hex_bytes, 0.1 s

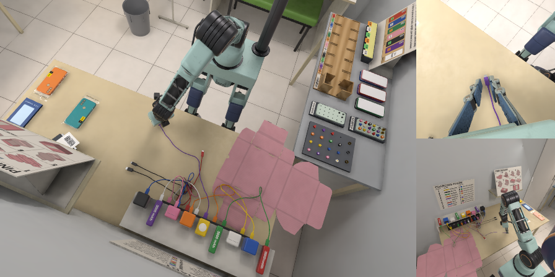R -140 1063 519, -19 94 29, 84 1 54, 22. Base. Camera 1105, 9 92 38, 100 -10 0

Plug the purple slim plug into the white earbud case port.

7F380181380180D80ED73800800800
